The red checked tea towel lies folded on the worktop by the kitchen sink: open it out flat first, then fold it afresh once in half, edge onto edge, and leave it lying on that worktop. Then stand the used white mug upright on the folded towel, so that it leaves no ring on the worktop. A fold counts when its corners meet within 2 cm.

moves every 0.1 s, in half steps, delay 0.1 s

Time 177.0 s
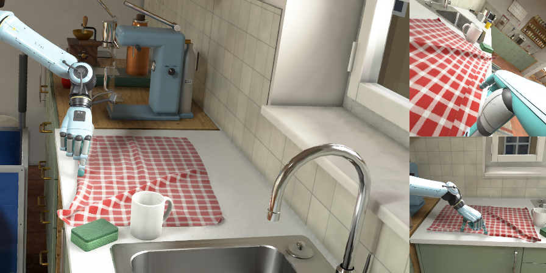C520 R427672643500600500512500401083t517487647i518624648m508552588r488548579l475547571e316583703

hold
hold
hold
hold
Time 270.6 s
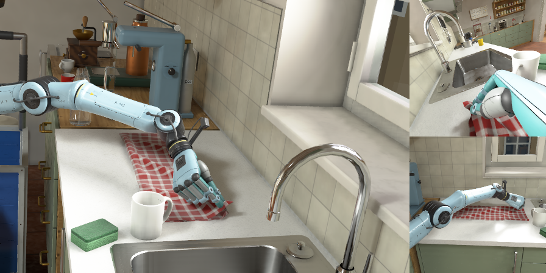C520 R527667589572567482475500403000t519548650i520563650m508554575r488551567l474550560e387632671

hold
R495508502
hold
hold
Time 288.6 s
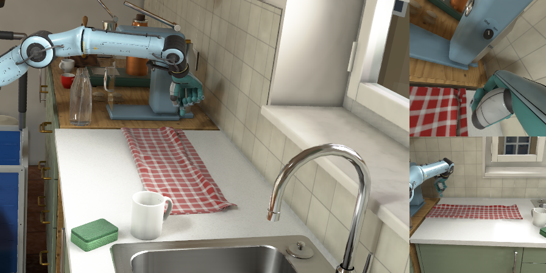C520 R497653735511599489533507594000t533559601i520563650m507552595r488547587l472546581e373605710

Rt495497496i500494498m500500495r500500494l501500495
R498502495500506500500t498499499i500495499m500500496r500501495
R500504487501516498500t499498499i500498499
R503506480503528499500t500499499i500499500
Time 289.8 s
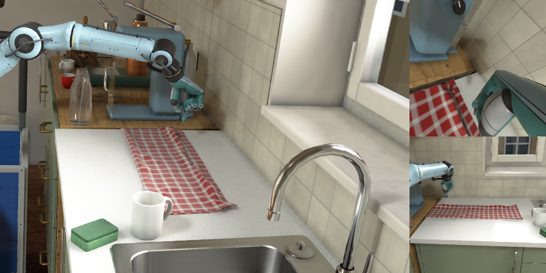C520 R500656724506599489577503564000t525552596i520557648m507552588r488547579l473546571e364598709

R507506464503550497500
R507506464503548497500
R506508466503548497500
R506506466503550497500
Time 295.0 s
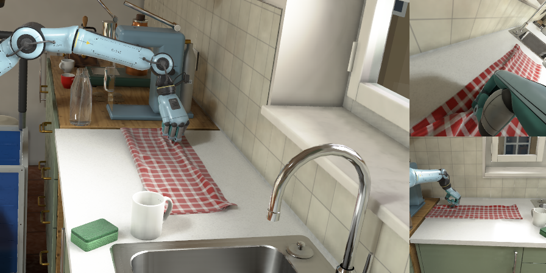C520 R492672713492596526556526421000t525552596i521556648m507552588r488547579l473546571e364599714

R497482501
R499462504500498500500
R499452508500494500500
R500454513499486497500
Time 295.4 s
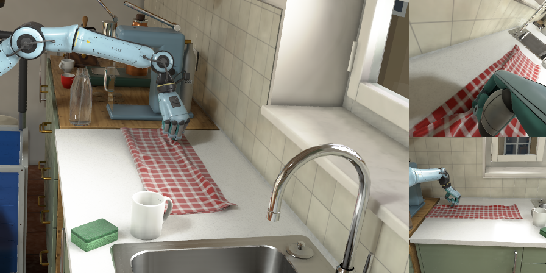C520 R493667714492596526557526422000t525552596i521557648m507552588r488547579l473546571e364599714

R499468515499476496500
R500480519503464492500
R499486521503458491500
R498492523503454491500
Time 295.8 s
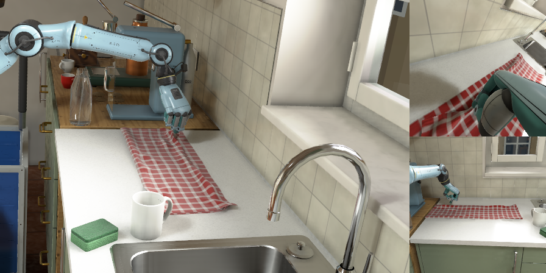C520 R493663716491596525568525431000t525552596i521557648m507552588r488547579l473546571e363598714

R497492525503454491500
R497494526503452491500
R497496526504454489500
R497492526504454489500
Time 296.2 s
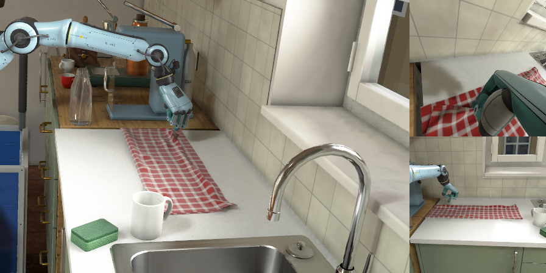C520 R493662721489596524586521454000t525552596i521557648m507552588r488547579l473546571e359595713

R496494524504454489500
R497496526503452491500
R497494526503452491500
R497494526503452491500
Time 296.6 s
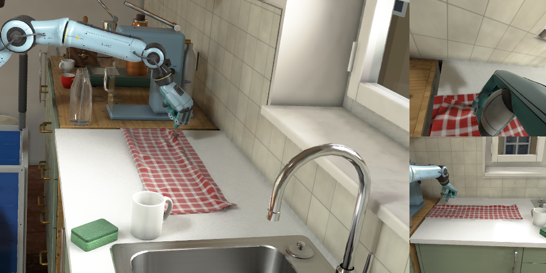C520 R493661725488597522595518476000t525552596i521557648m507552588r488547579l473546571e357594712

R497494526503454491500
R497494526503454491500
R497494526503454491500
R497496526505452491500
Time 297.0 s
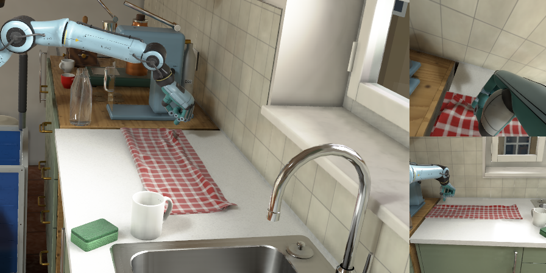C520 R492660730487597520599512505000t525552596i521557648m507552588r488547579l473546571e358595711

R495496526505452491500
R497496526505452491500
R497496526503454491500
R497496526503454491500
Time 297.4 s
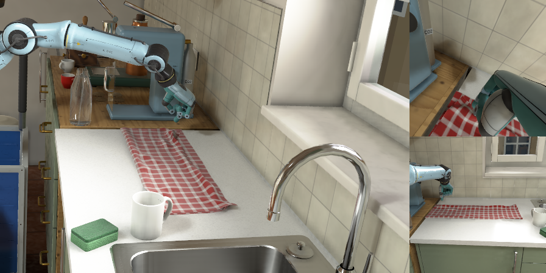C520 R492659734487597519596508529000t525552596i521557648m507552588r488547579l473546571e359596710

R497496526503454491500
R495494526503454491500
R496496522505460493500
R496498518504470495500
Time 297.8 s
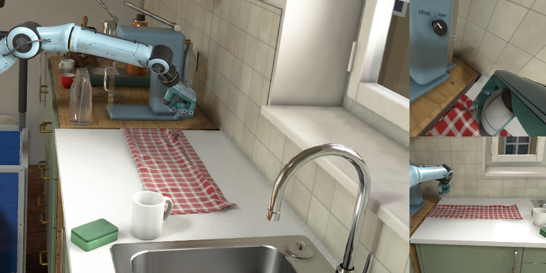C520 R492658738487598516585502552000t525552596i521557648m507552588r488547579l473546571e363598709

R497498509503482497500
hold
R497500501
hold
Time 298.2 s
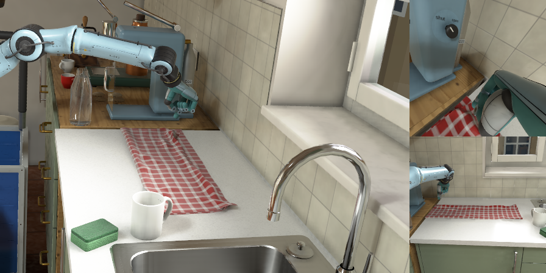C520 R492658740487598516579500561000t525552596i521557648m507552588r488547579l473546571e365600709

hold
Rt499500502i499503501
Rt499498521i498520505
Rt496478545i497543504l501500500
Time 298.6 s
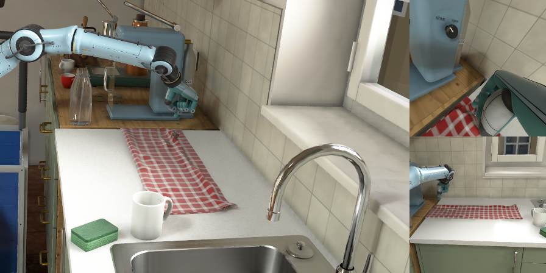C520 R492658740487598516579500561000t525553602i519564650m507552588r488547579l473546571e366600709

Rt494451547i498554499
Rt495441527i500544495
Rt497460506l501501499
Rt499482498
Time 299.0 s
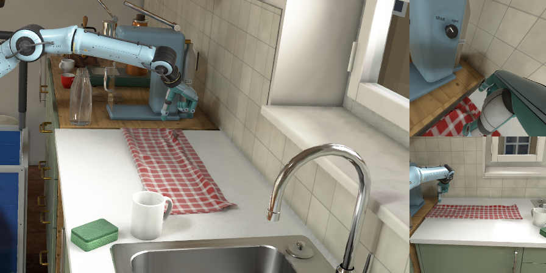C520 R492658740487598516579500561075t518494649i518622648m507552588r488547579l474546571e366600709

Rt499493498
Rt500496499i500501500
hold
hold
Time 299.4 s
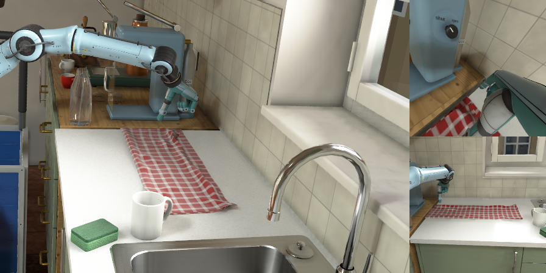C520 R492658740487598516579500561083t518487647i518624648m507552588r488547579l475547571e366600709

hold
R497504501t500508501i500497501
R497506501t500511501i500494501
R497508501t500513501i500491501
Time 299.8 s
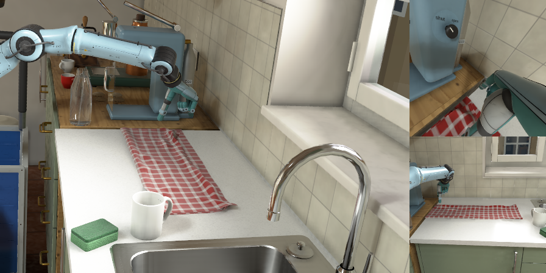C520 R492659740487598516579500561074t518495648i518620649m507552588r488547579l475547571e366600709

R497508501t500511500i500491500
R497508501t500511500i500495499
R497508501t500510500i500497498
R497508501t500511500i500495499
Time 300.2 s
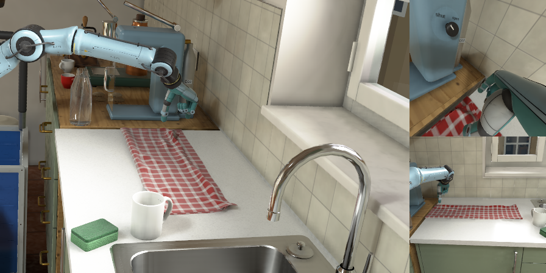C520 R492660740487598516579500561054t518509648i518609650m507552588r488547579l475547571e366600709

R497508501t500511500i500493500
R497508501t500510500i500491500
R497508501t500509500i500490500
R497508501t500509500i500489500
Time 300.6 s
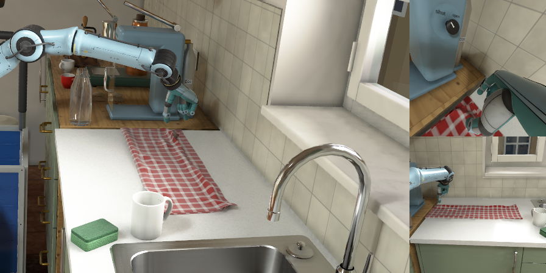C520 R492661740487598516579500561038t518520648i518600649m507552588r488547579l475547571e366601709

R497508503t500509500i500489500
R497508503t500509500i500489500
R497508503t500502500i500490500
R497508501t500503500i500494500
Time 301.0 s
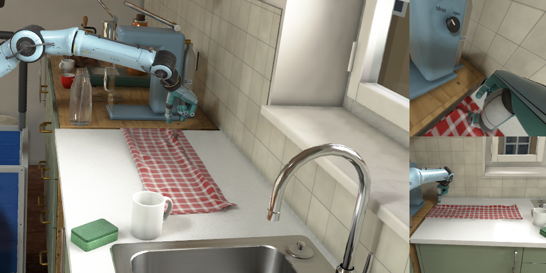C520 R492662741487598516579500561019t518531648i518584650m507552588r488547579l475547571e366601709

R497508501t500503500i500494500
R497508501t500504499i500495499r500500499
R497508501t500514496i501485496m500500497r500500497l500500498
R497506501t500502499i500497499m501500500r500501500l501500500
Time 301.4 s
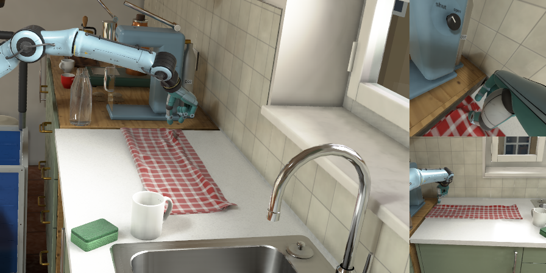C520 R492663741487598516579500561013t518535648i519578649m507552588r488547579l475547570e366601709

R497506501t500506499i500494499m500500498r500501498l501500499
R497506501t500493502i499506502m500500502r500500501l500500501
R499508502
R499508502
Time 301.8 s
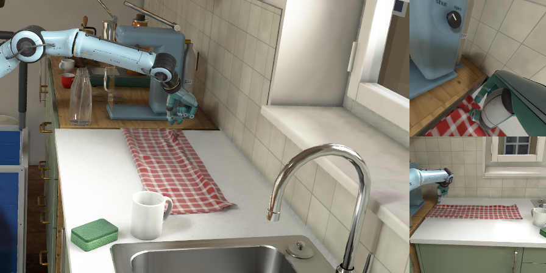C520 R492664741487598516579500561008t518538647i519574649m508552587r488548578l475547570e366601710

R497508501
R497510501
R497512501
R497516501
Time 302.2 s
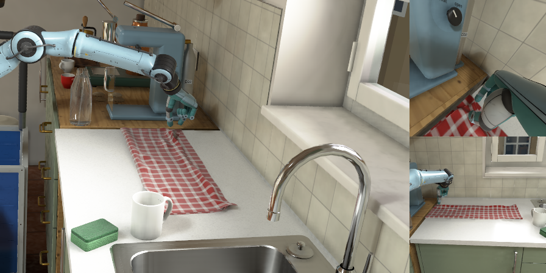C520 R492666742487598516579500561013t518534648i518577649m508552589r488548578l474547570e366601710

R497520501
R496524501
R496524499
R496526499
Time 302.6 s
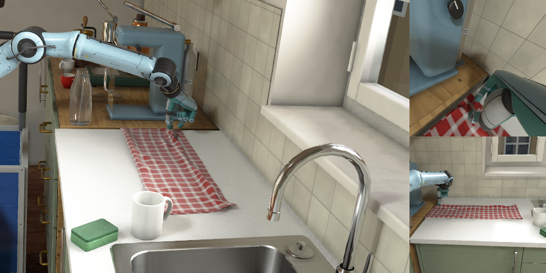C520 R492669742487598516579500561013t518534648i518577649m508552589r488548578l474547570e366602710

R498522499
R498518499
hold
hold
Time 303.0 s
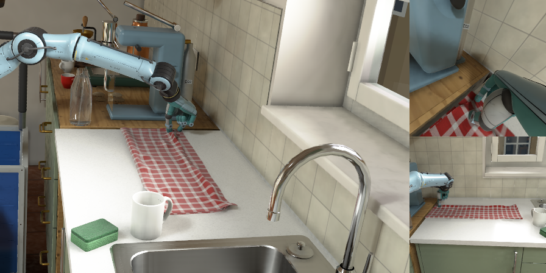C520 R492672742487598517579500561013t518534648i518577649m508552589r488548578l474547570e367603710

hold
R497502501t500504500i500497500
R499502502t500505500i500496500
Rt500505500i500495500
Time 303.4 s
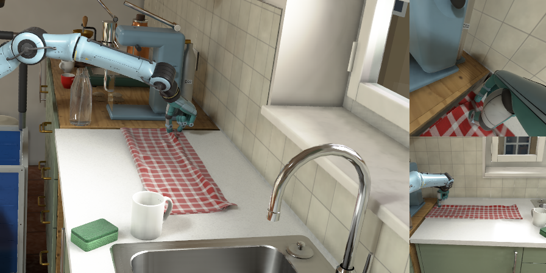C520 R492672742487598517579500561010t518536648i518576649m508552589r488548578l474547570e367603710

R499502502t499504500i500495500
R499502502t499504500i500495500
Rt500504500i501495500
R501502503t500505500i500495500
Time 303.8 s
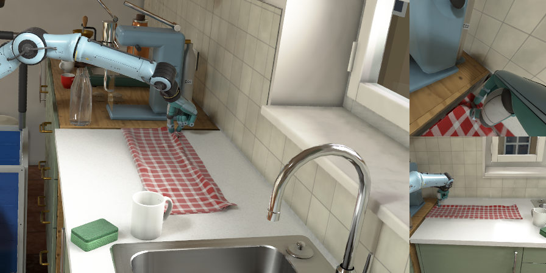C520 R493672743487598516579500561001t518542648i519569649m508552589r488548578l474547570e367603710

Rt500505500i500495500
Rt500505500i501494500
Rt500505500i501494500
Rt500506500i501493499
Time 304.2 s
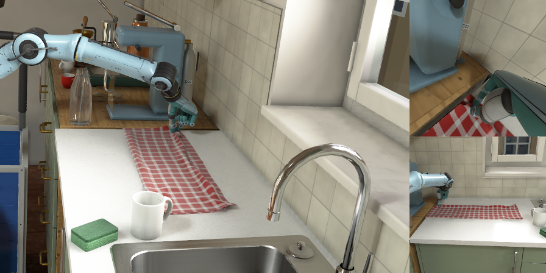C520 R493672743487598516579500561000t518546648i519564650m508552589r488548578l474547570e367603710

Rt500506499i501494498
R498502499t500507499
Rt500507498i500496499m500500499
Rt501510496i501491497m500500497r500501497l501500498
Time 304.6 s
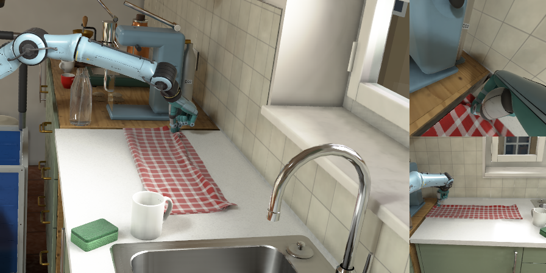C520 R493672743487598516579500561000t518549649i520562650m508552588r488548578l474547570e368603710

Rt501513495i502487496m500500496r500500496l501501497
Rm500500496
Rm500500496r500500497l501501497
Rt501514496i502488496m500500496r500500497l501501497
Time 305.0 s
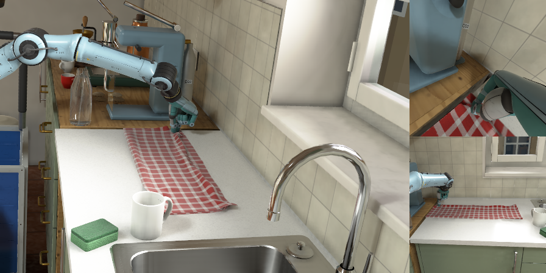C520 R493672743487598516579500561000t517548648i520560649m508552583r488548574l475548567e368603710

Rm500500496r500500497
R496492499i502488496m500500496r500501497l500500497
R496476501m500500496r500501497
R494460500m500500497r500501497l500500497
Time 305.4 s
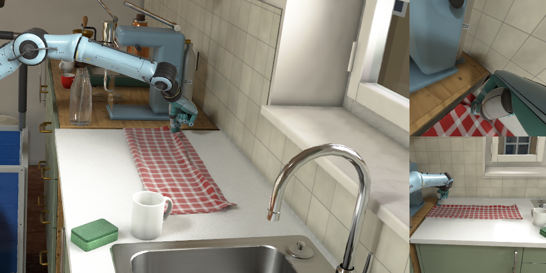C520 R493672743487598516579500561000t517548649i520560649m508552578r489548571l475548564e368603710

R493448502m500501497r499501497l500501498
R495456502l500501498
R496472501m500501499r500502498l500501499
Rr500502499
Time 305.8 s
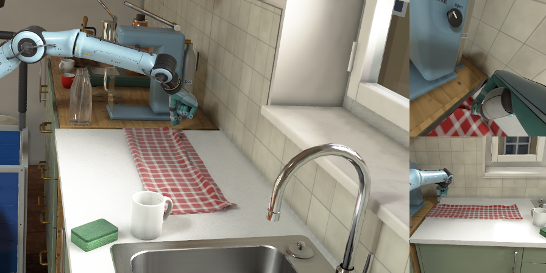C520 R493664743487598516579500561000t517548649i520561649m508553575r488550567l474550561e366601710

Rt501502499i500501500m500500502r500501501l501500501
Rm500499506r500498505l501498505
Rt501507497i501494498m500499508r500498507l501498506
Rt501506498i501494498m500499504r500499504l500499503
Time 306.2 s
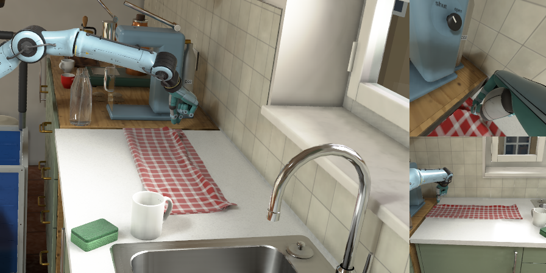C520 R493663743487598516579500561000t517549648i520563650m508552579r488549570l475548564e366601710

Rm500500501
R497498490496506499500t501499500i500501500m500500501r500500501l500500501
R499496480493514495500t501486500i499514501m500500504r500500502l500500502
R499494474489520494500t500477500i498522500m500500506r500498504
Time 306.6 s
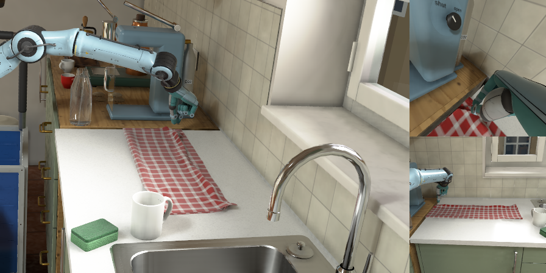C520 R493663742488598516580500560000t518548648i520564650m508552583r488549574l474548567e366601710

R498494470489522494500r500498504l500500502
R498494470488522493500t500489500i499511499r500500503l500500502
R498494470488522493500
R498494470488522493500
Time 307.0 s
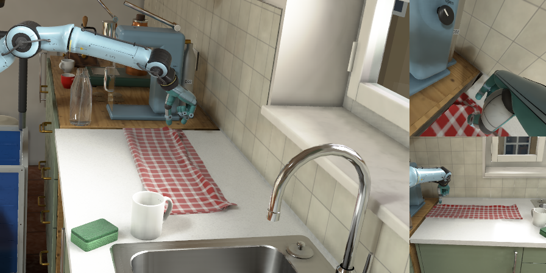C520 R493663737492599511587501550025t518526648i518585649m508552588r488548578l474548569e362598710

R498494470488522493500l501499501
R498496470489524494500
R498494470488524493500
R498496470488522493500
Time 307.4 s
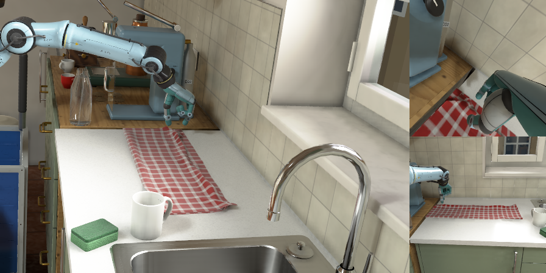C520 R494661732497600506593501538026t518525648i518586649m508552588r488548578l475547570e357595711

R499494472489520494500l500500501
R498494482493514495500
R499498491
hold
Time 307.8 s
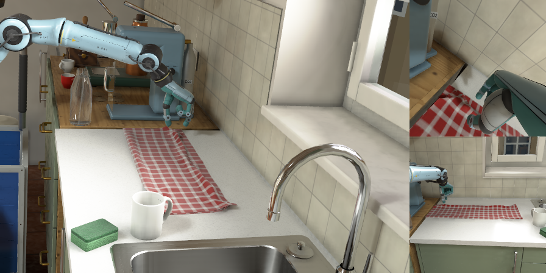C520 R494661728500600501596500528026t518525648i518586649m508552588r488548578l474547571e354593711

hold
R498500499498500499500
hold
hold
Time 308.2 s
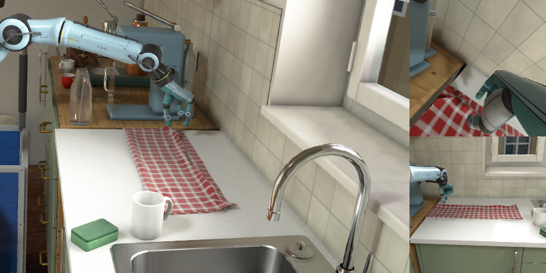C520 R494661728500600500596500527026t518525648i518586649m508552588r488548578l474547571e354593712

hold
R499520497501500496500
R501538496503500492500
R502552494503500491500
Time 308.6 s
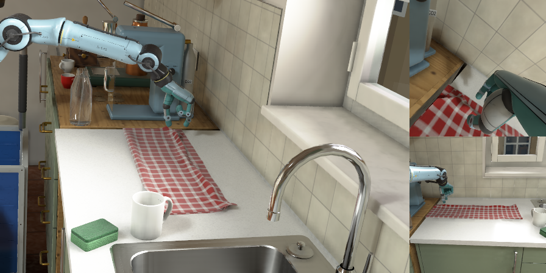C520 R494662728501600500596499527026t518525648i518586649m508552588r488548578l474547571e354593712

R504554495503500491500
R501544496
R501536496
R499522497
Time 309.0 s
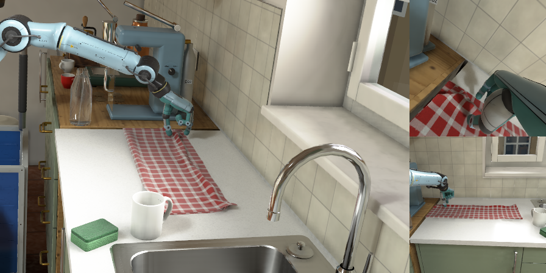C520 R495671727505600502596494527026t518525648i518586649m508552588r488548578l474547571e354595711

hold
hold
hold
R494502498t500503500i500498500
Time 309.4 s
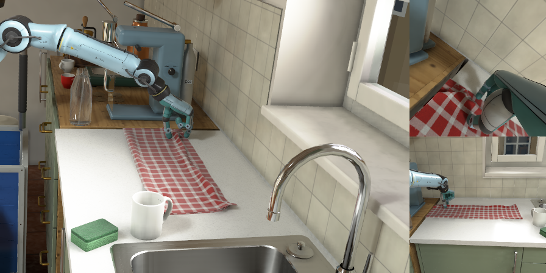C520 R495672727506600502596494527026t518526648i518586649m508552588r488548578l474547571e354595711

R492502499t500506500i500495500
R490502498i500495500
R490502498t500506500i500495500
R491502497t500505500i500495500
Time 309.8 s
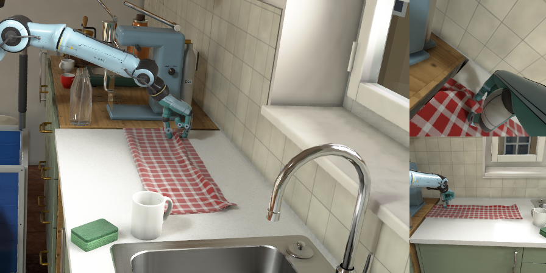C520 R495672727505600502596494527019t518531648i518581649m508552588r488548578l474547571e353594711

R489502496t500505500i500494500
R489502496t500505500i500494500
R489502496t500505500i500494500
R491502497t500505500i501494500
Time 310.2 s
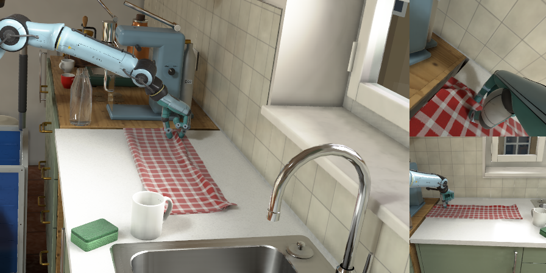C520 R493672727506600502596494527008t518537648i518573650m508552588r488548578l474547571e352594711

R491502497t500506500i501494500
R491502497t500506500i501494500
R488502498t500506500i501494500
R488502498t500506500i501494500
